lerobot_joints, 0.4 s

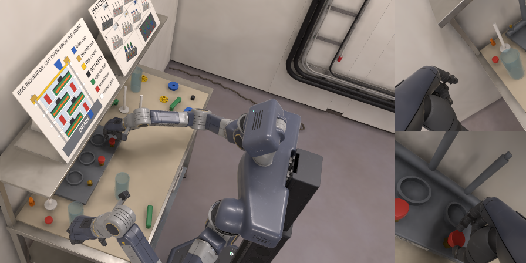R joints 29 61 -64 80 29 -78 42, 636 -155 923, 5 0 -100, 100 -8 5, 12, tips 8 28 124, 16 64 125, 7 45 63, -10 43 56, -22 42 51. L joints 69 83 -47 95 72 -98 16, 485 379 1122, 0 0 -100, -100 0 0, 72, tips 15 12 123, 15 -106 124, 7 -44 75, -10 -40 66, -21 -39 60. Torso joints 554. Base. Camera 184 898 2344, 6 -66 -75, -94 -28 17
{"right_j1.pos": 29.1, "right_j2.pos": 61.5, "right_j3.pos": -63.6, "right_j4.pos": 80.2, "right_j5.pos": 28.9, "right_j6.pos": -77.6, "right_j7.pos": 42.1, "right_grip.pos": 12, "right_thumb_x.pos": 8.3, "right_thumb_y.pos": 27.7, "right_thumb_z.pos": 123.7, "right_index_x.pos": 15.8, "right_index_y.pos": 63.9, "right_index_z.pos": 125.1, "right_middle_x.pos": 6.8, "right_middle_y.pos": 45.1, "right_middle_z.pos": 62.9, "right_ring_x.pos": -10.0, "right_ring_y.pos": 43.3, "right_ring_z.pos": 55.6, "right_little_x.pos": -21.9, "right_little_y.pos": 42.1, "right_little_z.pos": 51.0, "left_j1.pos": 68.6, "left_j2.pos": 82.6, "left_j3.pos": -46.7, "left_j4.pos": 95.3, "left_j5.pos": 71.8, "left_j6.pos": -98.3, "left_j7.pos": 15.7, "left_grip.pos": 75, "left_thumb_x.pos": 15.1, "left_thumb_y.pos": 12.3, "left_thumb_z.pos": 123.0, "left_index_x.pos": 15.5, "left_index_y.pos": -105.5, "left_index_z.pos": 123.8, "left_middle_x.pos": 6.5, "left_middle_y.pos": -43.7, "left_middle_z.pos": 74.6, "left_ring_x.pos": -9.7, "left_ring_y.pos": -40.4, "left_ring_z.pos": 66.3, "left_little_x.pos": -21.5, "left_little_y.pos": -39.0, "left_little_z.pos": 59.6, "t1.pos": 554.1, "forward.pos": 0.0, "left.pos": 0.0, "turn_left.pos": 0.0}

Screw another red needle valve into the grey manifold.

{"right_j1.pos": 29.0, "right_j2.pos": 61.5, "right_j3.pos": -63.5, "right_j4.pos": 80.2, "right_j5.pos": 28.7, "right_j6.pos": -77.9, "right_j7.pos": 42.3, "right_grip.pos": 0, "right_thumb_x.pos": 17.5, "right_thumb_y.pos": 46.6, "right_thumb_z.pos": 118.7, "right_index_x.pos": 17.8, "right_index_y.pos": 46.9, "right_index_z.pos": 119.1, "right_middle_x.pos": 6.8, "right_middle_y.pos": 44.4, "right_middle_z.pos": 62.7, "right_ring_x.pos": -10.1, "right_ring_y.pos": 43.5, "right_ring_z.pos": 55.4, "right_little_x.pos": -21.2, "right_little_y.pos": 41.4, "right_little_z.pos": 51.1, "left_j1.pos": 68.6, "left_j2.pos": 82.6, "left_j3.pos": -46.7, "left_j4.pos": 95.4, "left_j5.pos": 71.8, "left_j6.pos": -98.3, "left_j7.pos": 15.8, "left_grip.pos": 75, "left_thumb_x.pos": 15.1, "left_thumb_y.pos": 12.0, "left_thumb_z.pos": 123.1, "left_index_x.pos": 15.7, "left_index_y.pos": -105.7, "left_index_z.pos": 124.2, "left_middle_x.pos": 6.7, "left_middle_y.pos": -43.5, "left_middle_z.pos": 74.6, "left_ring_x.pos": -9.8, "left_ring_y.pos": -40.6, "left_ring_z.pos": 66.3, "left_little_x.pos": -21.5, "left_little_y.pos": -38.3, "left_little_z.pos": 59.7, "t1.pos": 554.2, "forward.pos": 0.1, "left.pos": 0.1, "turn_left.pos": 0.0}
